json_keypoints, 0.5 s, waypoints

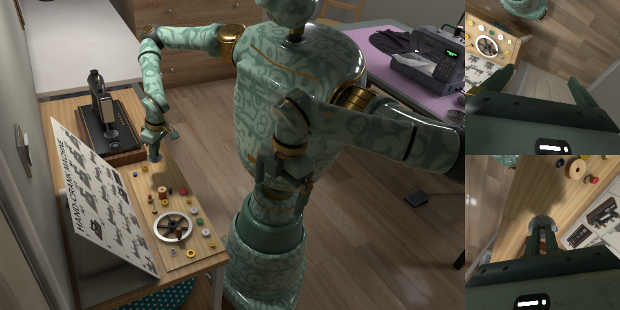R 340 -305 112, 6 -7 -100, 87 49 2, 12. L 338 258 381, 0 0 -100, 0 100 0, 110. Base. Camera 802 599 940, -53 -57 -63, -77 64 7
{"right": {"points": [332.6, -295.7, 231.9, 326.3, -312.4, 112.2, 354.0, -296.7, 112.8]}, "left": {"points": [337.6, 258.0, 501.2, 338.2, 323.0, 381.2, 338.2, 193.0, 381.2]}, "base": [0.0, 0.0, 0.000]}

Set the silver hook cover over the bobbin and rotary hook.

{"right": {"points": [386.3, -434.7, 243.1, 378.4, -449.3, 123.5, 404.2, -442.4, 123.9]}, "left": {"points": [337.8, 258.1, 501.2, 338.4, 323.2, 381.2, 338.3, 193.2, 381.1]}}
